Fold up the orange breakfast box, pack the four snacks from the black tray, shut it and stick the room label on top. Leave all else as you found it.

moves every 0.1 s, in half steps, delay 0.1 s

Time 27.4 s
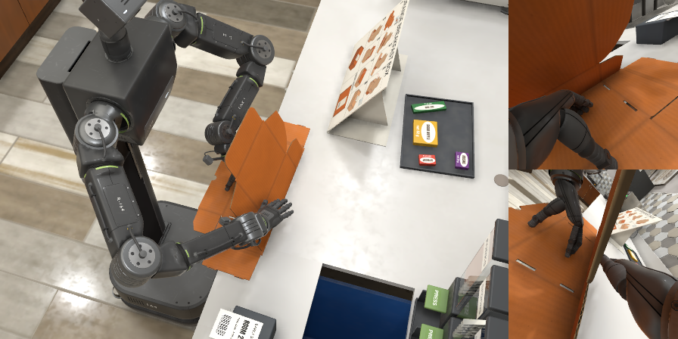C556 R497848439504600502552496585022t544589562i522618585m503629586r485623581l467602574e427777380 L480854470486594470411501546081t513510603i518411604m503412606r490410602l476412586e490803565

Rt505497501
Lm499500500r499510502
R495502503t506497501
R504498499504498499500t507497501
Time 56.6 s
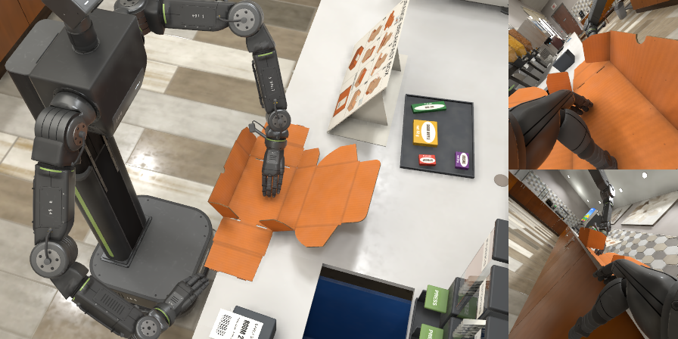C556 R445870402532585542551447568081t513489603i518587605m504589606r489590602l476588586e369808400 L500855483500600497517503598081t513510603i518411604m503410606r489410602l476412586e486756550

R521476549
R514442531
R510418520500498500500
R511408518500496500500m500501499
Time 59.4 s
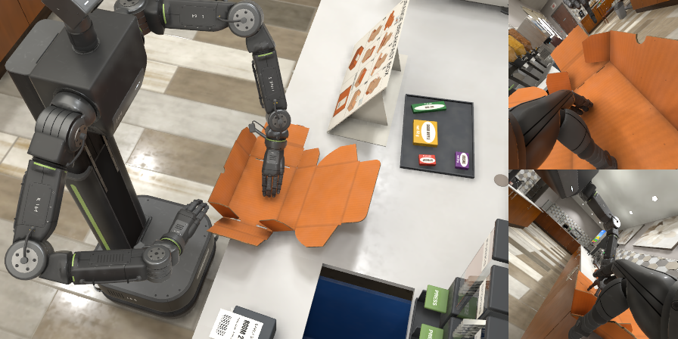C556 R445828434522583551532444577081t513489603i518587605m503590605r489590602l476588586e359792391 L500855483500600497517503598081t513510603i518411604m503410605r489410602l476412586e486756550

hold
R500498502
hold
hold
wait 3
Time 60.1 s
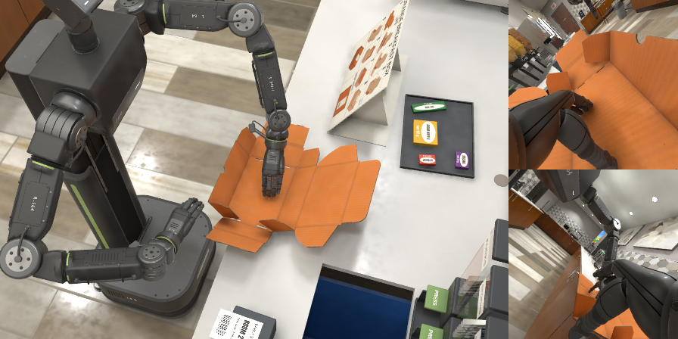C556 R444827434522583552532444577081t513489603i518587605m503590605r489590602l476588586e358791390 L500855483500600497517503598081t513510603i518411604m503410605r489410602l476412586e486756550

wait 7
Lm500502501
R503482505497504504500e500478490
R506454511495510507500e502452478 Lm500502502
R512442523492518513500
R518456536488528520500
R520478543485534524500
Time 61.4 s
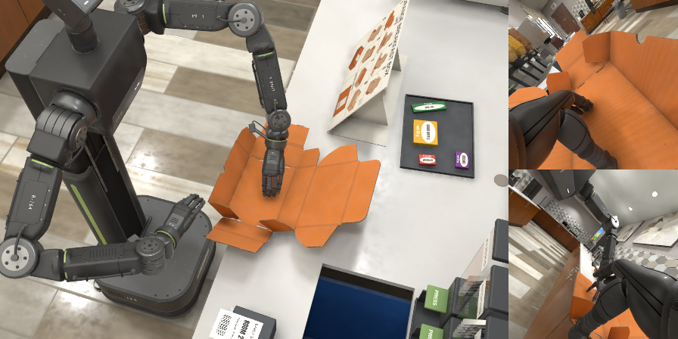C556 R445822436521585548537447576081t513489603i518587605m503590605r489590602l476588586e358785388 L500855483500600497517503598081t513510603i518411604m504410605r489410602l476412586e486756550

R524496545485536526500 Lm500502501
R524504543483538525500
R524508545483538527500
R526508546483540525500
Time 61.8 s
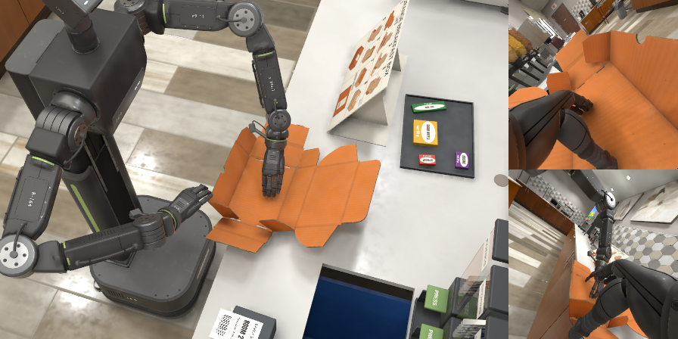C556 R449820443515592535561464570081t513489603i518587605m503590605r489590602l476588586e363778384 L500855483500600497517503598081t513509603i518411604m504410606r489410602l476412586e486756550

R526508546485540526500
R528508546483540525500
R528510544483540525500
R531510542483540525500
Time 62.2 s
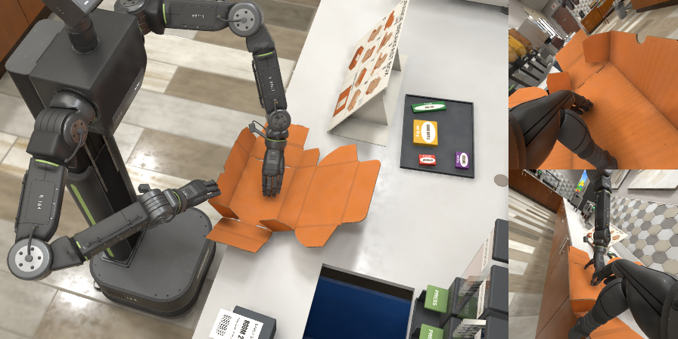C556 R453822450506597524580481557081t513489603i518587605m503590605r489590602l476588586e371788386 L500855483500600497517503598081t513509603i518411604m504410606r489410602l476412586e486756550

R529510542483540525500 Lm499502500
R528510544483540527500
R528510544481540527500e606550544
R528510546481540527500e619510529
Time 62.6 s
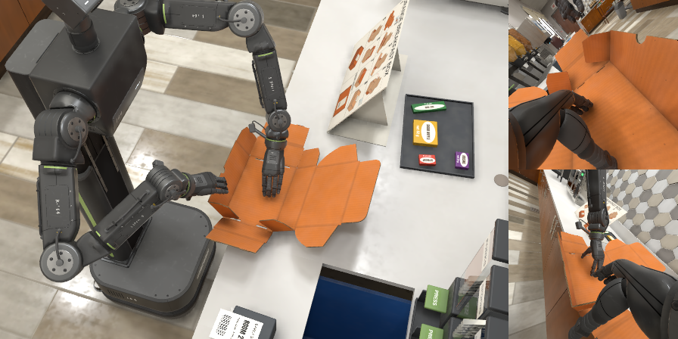C556 R456824455497599515591496541081t513489603i518587605m503590605r489590602l476588586e381798392 L500855483500600497517503598081t513510603i518411604m503410605r489410602l476412586e486756549

R528510548481538527500e636450503
R528512546483538527500e650398492
R527512542483538527500e655364497
R526516535483538527500e646362515 Lt502497500m500502502
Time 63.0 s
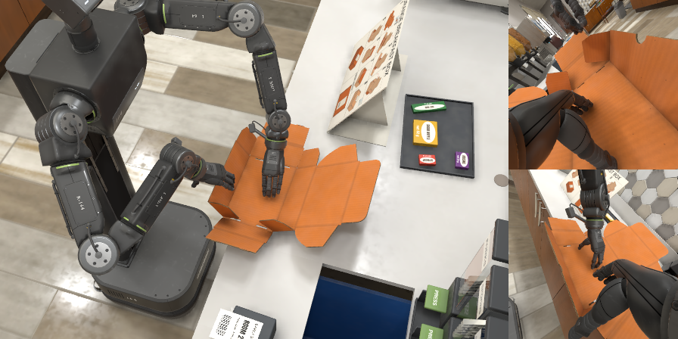C556 R461827464482598507597517517081t513489603i518587605m503590605r489590602l476588586e409789394 L500855483500600497517503598081t513510603i518411604m503410605r489410602l476412586e486756549

R524516533483536525500e629376537
R521530528484532521500e603408546
R518552524489522514500e575442545
R511572516e551470540
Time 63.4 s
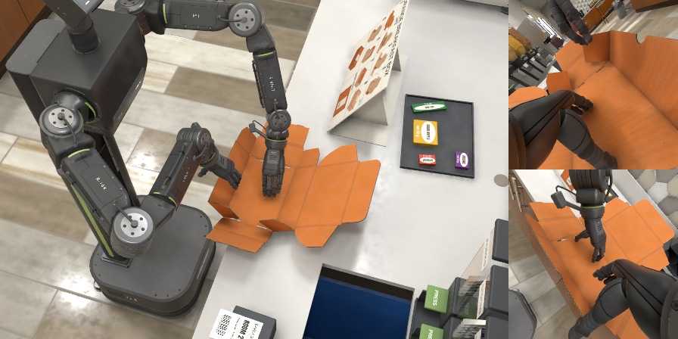C556 R464829469470595503595530498081t513489603i518587605m503590605r489590602l476588586e425774398 L500855483500600497517503598081t513509602i518411604m504409605r489410602l476412586e486756550

R508582514e538484534 Lm499504501
R511578508e531490530
R520566500e525494527
R532550494e518500522
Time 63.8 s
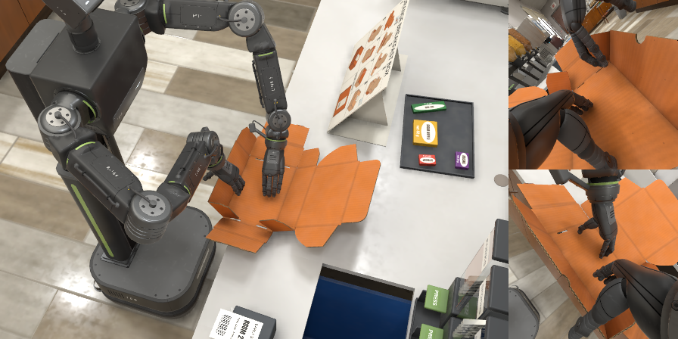C556 R467843472467594502594533492081t513489603i518587605m503590605r489590602l476588586e434770405 L500855483500600497517503598081t513509602i518411604m503409605r489410602l476412586e486756550

R539536489
R532524490 Lm499504502
R522514492
Rt499509503 Lm500505502
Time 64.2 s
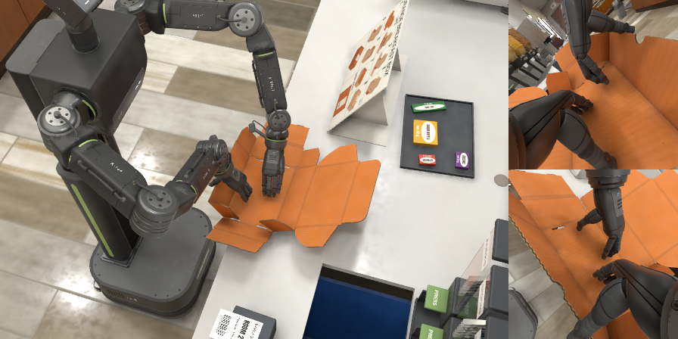C556 R472849471467594502594533493081t514480600i518587605m503590605r489590602l476588586e435770407 L500855483500600497517503598081t512509602i518411604m503409605r489410602l476412586e486756550

Rt498513505
Rt497515505
Rt497517505 Lm501505501
Rt497519506
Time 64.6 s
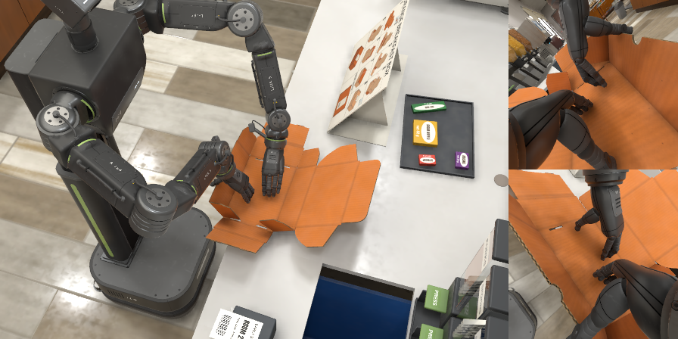C556 R472849471467594503594533493081t515480599i518587605m503590605r489590602l476588586e435770407 L499855483500600497517503598081t512509602i518411604m503409606r489410602l476412586e486756550

Rt496519506 Lm501506501
Rt496519505 Lt503498501
R505508497t496522506
Rt497525507 Lt504498501
Rt497525506
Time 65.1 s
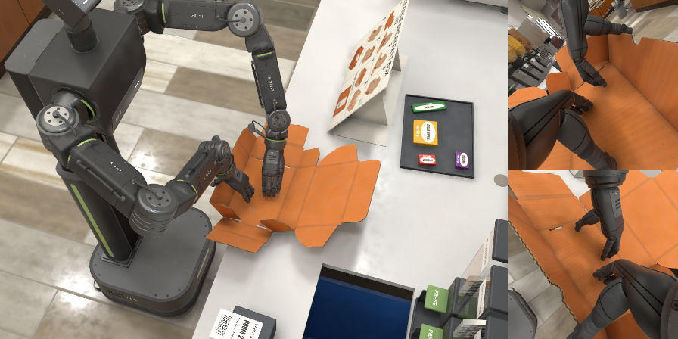C556 R472848471467594503594533492081t513482600i518588605m503590605r489590602l476588586e435770407 L499855483500600497517503598081t512510603i518411604m503410605r489410602l476412586e486756549

Rt497527506 Lm502506501
Rt497529506
Rt497528506 L497506504
L497490504
L498484502
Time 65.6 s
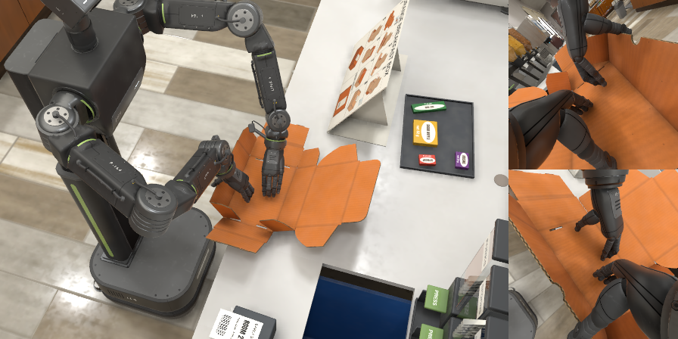C556 R472848471466594503594534492081t513485601i518588605m503590605r489590602l476588586e436770407 L499855483500600497517503598081t513509603i518411604m503410605r489410602l476412586e486755550

Rt497527505 L498486502
R505510497 L500496502t498502500m502506502
R509510496t498523504 Lt497503500
R511506496t499513502 Lm500499500
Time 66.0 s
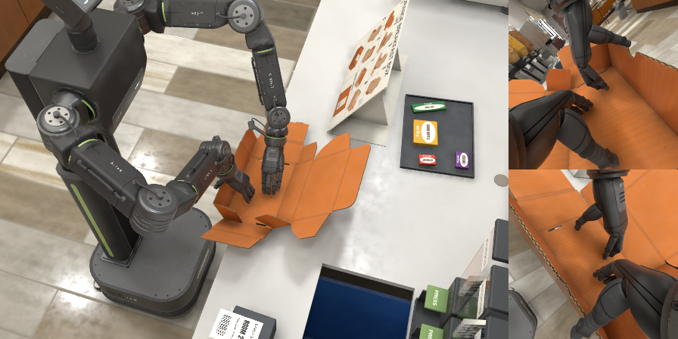C556 R473849470467594502594533492073t510504606i518588605m503590605r489590602l476588586e435770408 L499853483500600497517503599081t515509603i518411604m505415606r489410602l476412586e486754550

R511500496t501502500 Lm499496499
R511500496t502497500 Lm498495499
R511498496t502492499
R513498496t502488498
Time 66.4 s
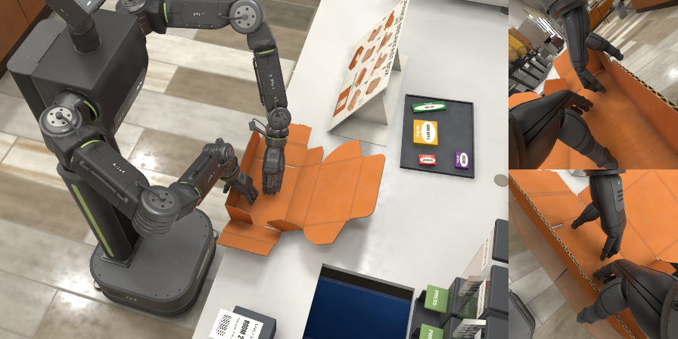C556 R476850469467594503594533493069t511507607i518588605m503590605r489590602l476588586e436770408 L500853483500600497517503599081t513511603i518411604m504411606r489410602l476412586e486753550

R513500496t502487497
R515500497t501488497
R513500496t501491497
R511500498t501494498
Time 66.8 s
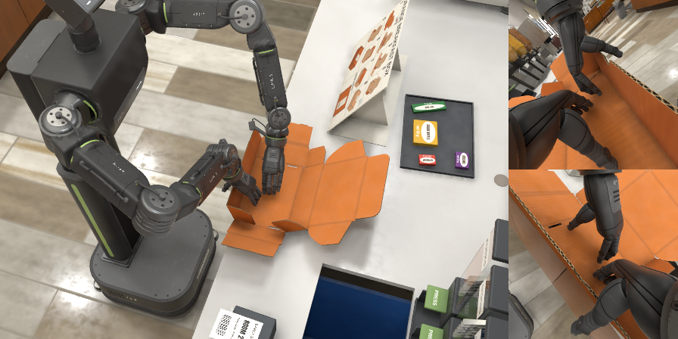C556 R478850468467594503594533493081t513492604i518588605m503590605r489590602l476588586e436770408 L500853483499600497517503599081t513511603i518411604m503410605r489410602l476412586e486753550

hold
Rt500499500
Rt500502500
R498498500t500503501
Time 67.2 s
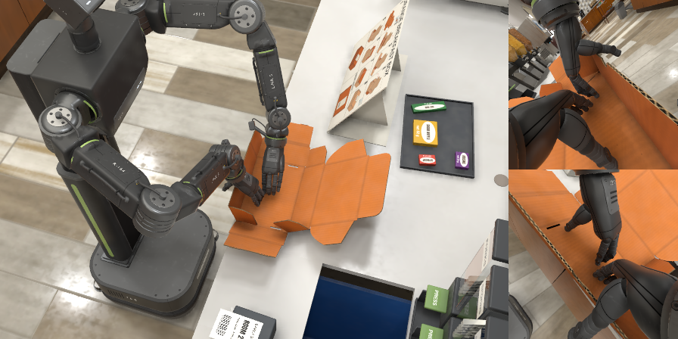C556 R479850468467595503594533493081t514490602i518588605m503590605r489590602l476588586e436770408 L500853483499600497517503599081t513511603i518411604m503410605r489410602l476412586e486753550

Rt500505501
Rt500504501
Rt500504501
Rt500503501
R496500499t500503501 L498498500
hold
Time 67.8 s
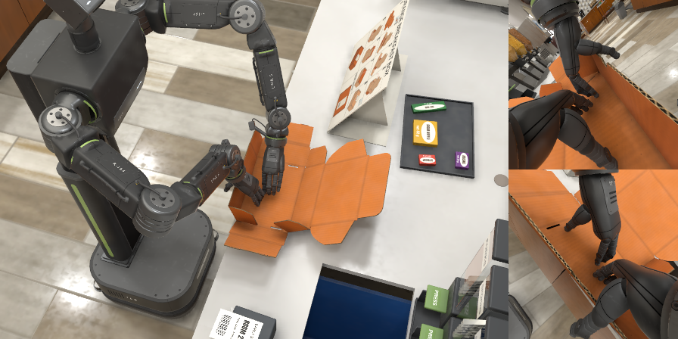C556 R479850468467595502594533493081t514494604i518588605m503590605r489590602l476588586e436770408 L500853483499600497517503599081t513511603i518411604m503410605r489410602l476412586e486753550

Rt499498500
Rt499496499
L498500500
Rt500497499
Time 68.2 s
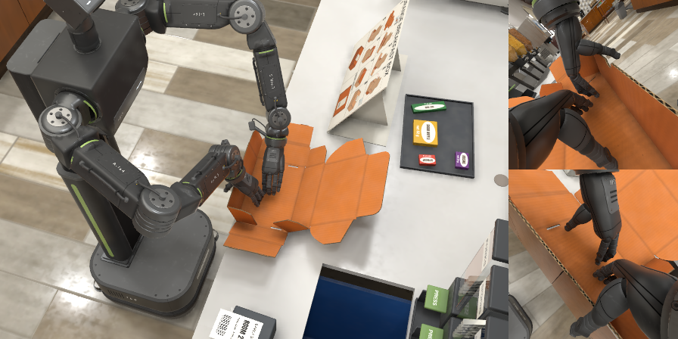C556 R479850468467595502594533493081t513493604i518588605m503590605r489590602l476588586e436770408 L500853483499600497517503599081t513511603i518411604m503410605r489410602l476412586e486753550

Rt500497500
hold
hold
hold
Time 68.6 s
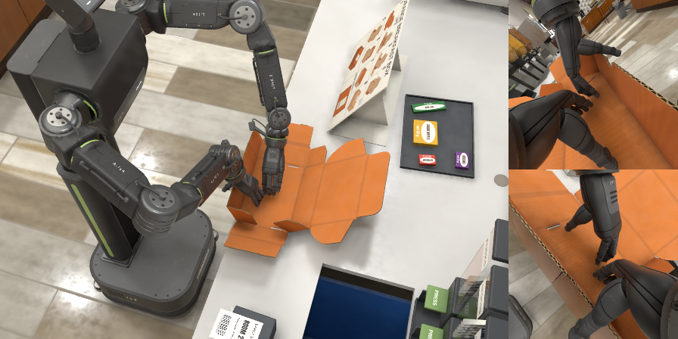C556 R479850468467595502594533493081t513489603i518588605m503590605r489590602l476588586e436770408 L500853483499600497517503599081t513511603i518411604m503410605r489410602l476412586e486753550

hold
R511502496500492500500
R522506494500486500500
R520512494500486500500t499501500
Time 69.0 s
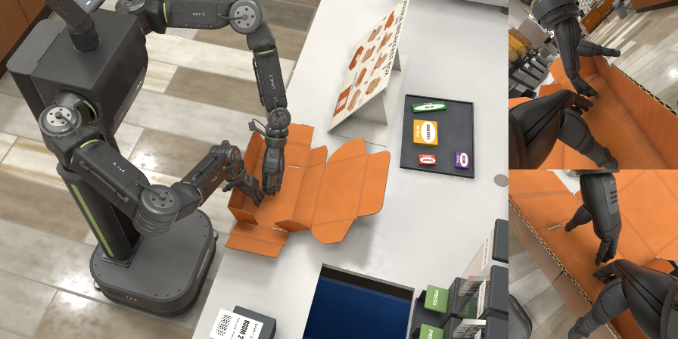C556 R480850468467595502594533495081t513489603i518588605m503590605r489590602l476588586e436770408 L500853483499600497517503599081t513511603i518411604m503410605r489410602l476412586e486753550

R509518498
R500516500
R496514499t500502501 L498494502
L502476502
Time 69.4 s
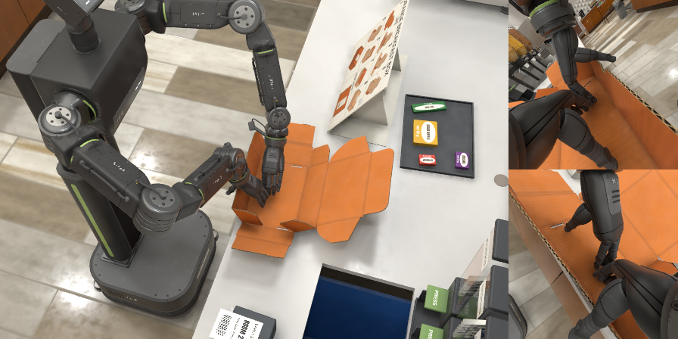C556 R482851467469595500595531499081t512488603i518588605m503588604r489590602l476588586e436771409 L499853483500600497517503599081t513511603i518411604m503410605r489410602l476412586e486753550

Rt500503501m501503501 L504454509500498500500
Rt500505501 L516442532502490500500e497452536
L526442556504482501500e497454560
Rt500504501 L537450576506476499500e493460578
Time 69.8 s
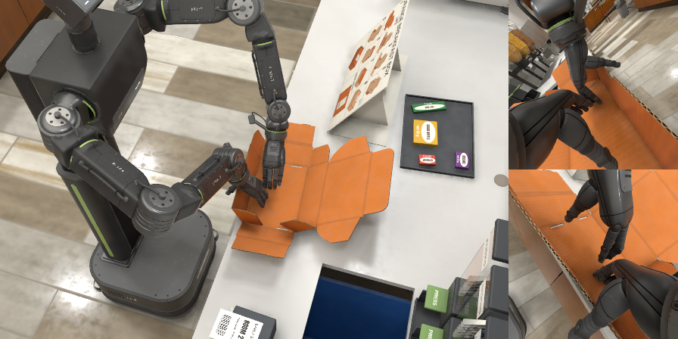C556 R482851467469595500595531499081t513490603i518588605m503588605r489590602l476588586e436771409 L501845487500600498512502599081t513511603i518411604m503410605r489410602l476412586e485746555

Rm501504501 L540456589508474500500e490468586
Rm501505501 L539462595508474500500e487478591
Rt499503500 L536470600508474501500e482484594
Rm501506501 L525480604506474501500e478492598
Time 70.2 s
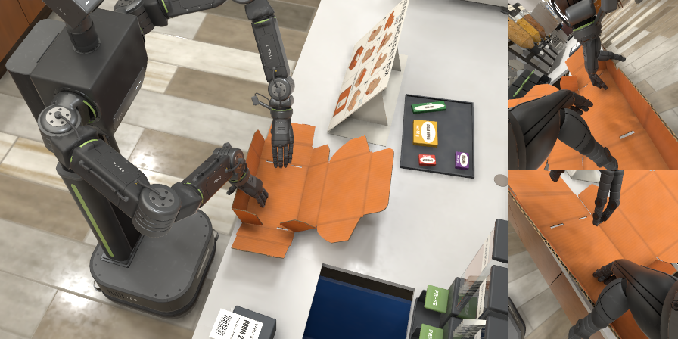C556 R482851467469595500595531499081t513491603i518588605m503587605r489590602l476588586e436771409 L508838502500600502498498600081t513511603i518411604m503410605r489410602l476412586e483742570

Rt499503500 L514492610506476501500e473502599
Rm501507500 L506500611506478501500e466510604
Rm501508500 L501504612506480501500e463520601
L499506612504482501500e457520598
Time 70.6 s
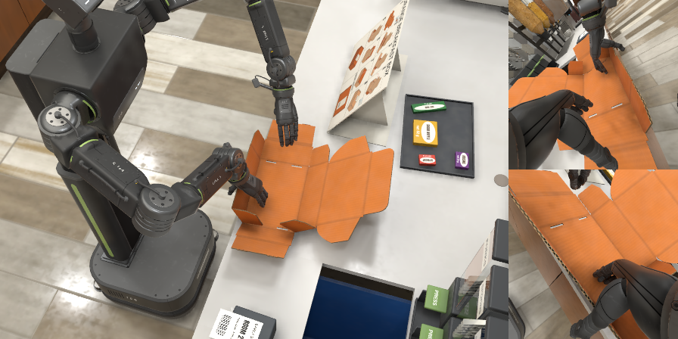C556 R482851467470595500595530499081t513493603i518588605m503587606r489590602l476588586e436771408 L510837521499600505484495599081t513511603i518411604m503410605r489410602l476412586e478743587

Rm501509499 L496508607504482501500e455520589
L496506577e466514561
Rm501510499 Le479510535
L500502512502498500500
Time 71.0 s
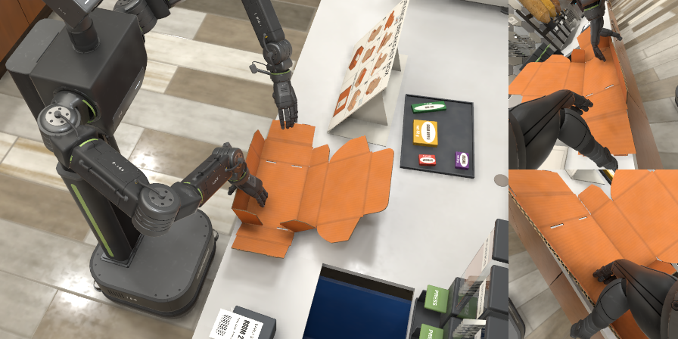C556 R482851467470595500595530499081t512493603i518588605m503588606r489590602l476588586e436771408 L509838535499600506477494597081t513511603i518411604m503410605r489410602l476412586e472745599

Rt501500500m502510499 L500500500
hold
hold
Rm501511498
Rm501512498
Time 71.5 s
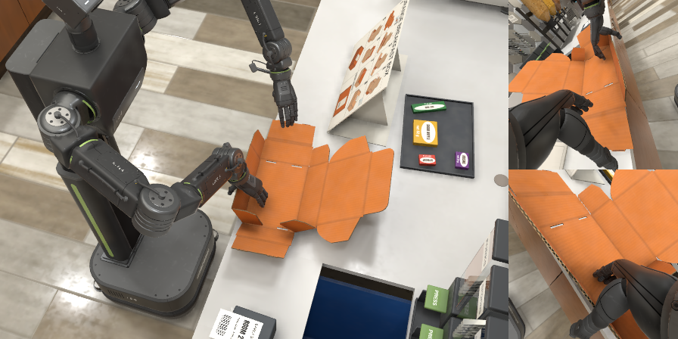C556 R482851467470595500595530499081t514493603i518588605m503588605r489590602l476588586e436771409 L509838536499600507476493597081t513511603i518411604m503410605r489410602l476412586e472745600

hold
hold
Rt499501500m502513498
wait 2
L499500496
Rm502514498 L496500487494502501500
L491500470486502499500
L489498451476504498500e498532510
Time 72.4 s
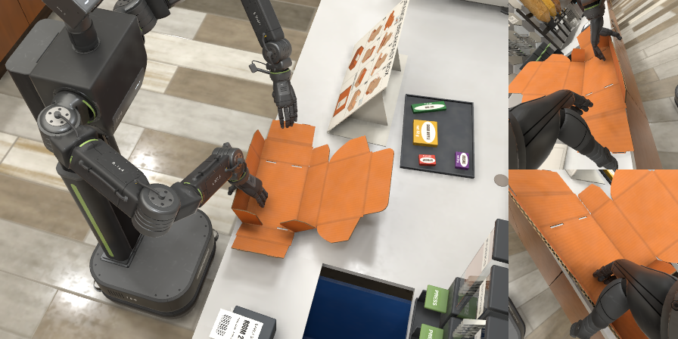C556 R482851467470595500595530499081t513494603i518588605m503588605r489590602l476588586e436771409 L509838534499600504477496597081t513511603i518411604m503410605r489410602l476412586e472746600

Rm502515497 L486494432465504493500e498540510
L488490422457500490500e496550511
Re507498507 L494486422452494485500e492564519
L503482429454486483500e483570523
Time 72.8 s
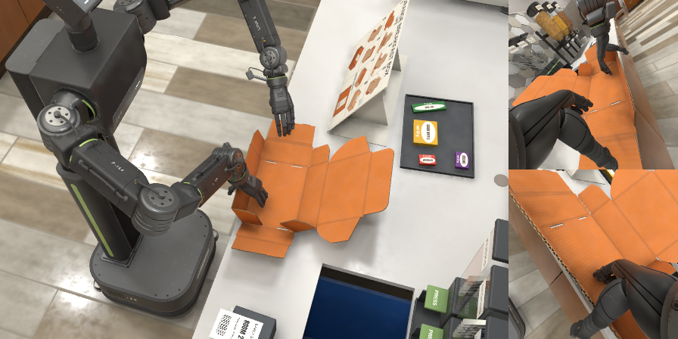C556 R482851467470595500595530499081t513494603i518588605m504588605r489590602l476588586e436771409 L507837521503598482478518596081t513511603i518411604m503410605r489410602l476412586e472754601

Rm501516497 L516482448459476480500e474576532
L525488474470466478500e465578536
L533500506483460481500e456578540
Rm501516496 L529514538499458486500e447574543
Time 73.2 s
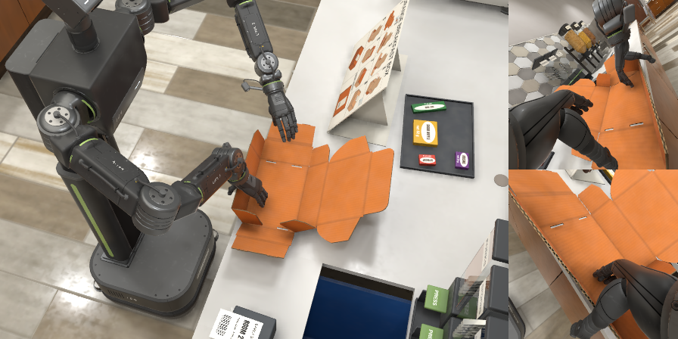C556 R482851467470595500595530499081t513494603i518588605m503588606r489590602l476588586e437770409 L511834514519592465467539586081t513511603i518411604m503410605r489410602l476412586e467765606

Rm501517496 L520532567516462493500e443564544
L502544586528468501500e439552545
L482550596535480511500e439540541
L459548596539494520500e439526541
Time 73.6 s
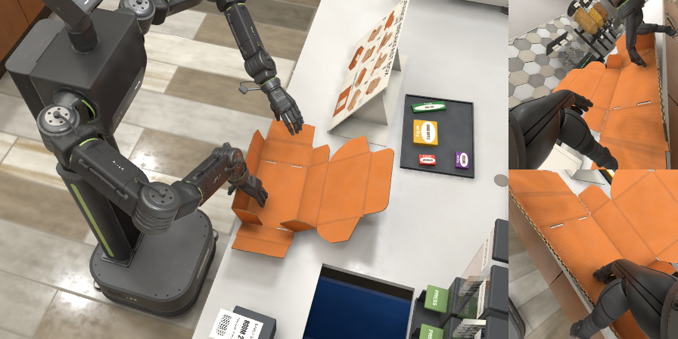C556 R482851467470595500595530499081t513494603i518588605m503589605r489590602l476588586e437770409 L512840527525595481451530582081t513511603i518411604m503410605r489410602l476412586e458775613

Rm502517496 L443542589538506525500e444514538
Rm502518496 L431532576534518527500e449508533
L429522564525526527500e456502528
L432512550518530526500e463496524
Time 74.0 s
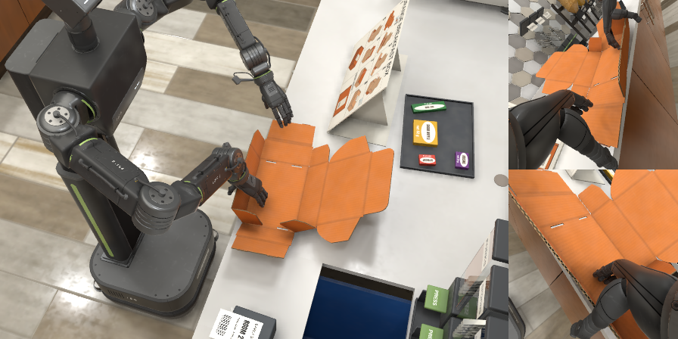C556 R482851467470595500595530499081t513494603i518588605m503589606r489590602l476588586e437770409 L502846541511599499454506589081t513511603i518411604m503410605r489410602l476412586e449776619

Rm502518495 L438504535510528522500e472492519
L450498525507524518500e479492514
Rt501500500m502518495 L464496516504518513500e486494510
L480496508502512509500
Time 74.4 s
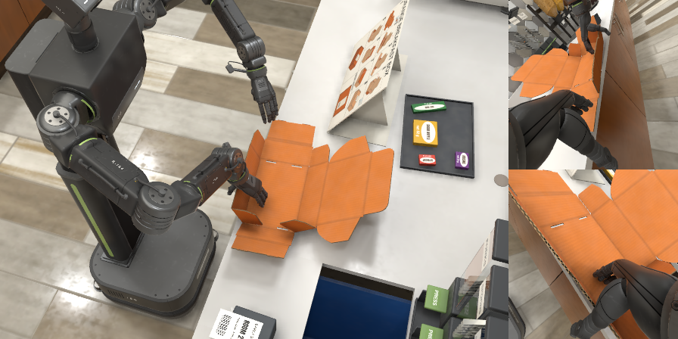C556 R482851467470595500595530499081t513494603i518588605m503589605r489590602l476588586e437770409 L492847547501600503467497594081t513511603i518411604m503410605r489410602l476412586e445775622

Rm502518495 L491498502
hold
hold
Rt499500500
Rm502519495
